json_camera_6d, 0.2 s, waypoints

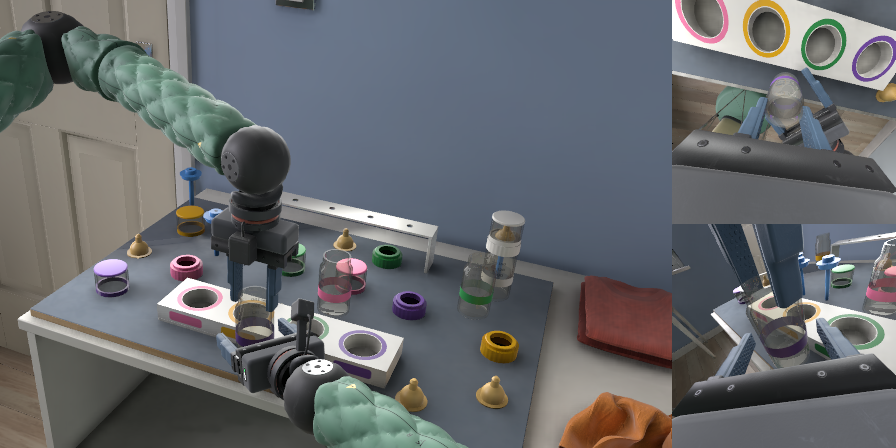R -120 163 990, -48 -23 85, 87 -16 46, 86. L -116 103 958, -7 89 45, 93 22 -30, 46. Base. Camera 675, 6 -89 -45
{"right": {"position": [-0.120, 0.163, 0.990], "rotation": [-0.036, -0.960, -0.277, 0.874, -0.165, 0.457], "gripper": 0.086}, "left": {"position": [-0.116, 0.103, 0.958], "rotation": [0.367, -0.402, 0.839, 0.928, 0.223, -0.299], "gripper": 0.046}, "base": [0.000, 0.000, 0.000]}

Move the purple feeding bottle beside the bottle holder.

{"right": {"position": [-0.120, 0.162, 0.990], "rotation": [-0.037, -0.960, -0.276, 0.874, -0.165, 0.457], "gripper": 0.086}, "left": {"position": [-0.118, 0.120, 0.966], "rotation": [0.372, -0.406, 0.835, 0.926, 0.223, -0.304], "gripper": 0.042}, "base": [0.000, 0.000, 0.001]}
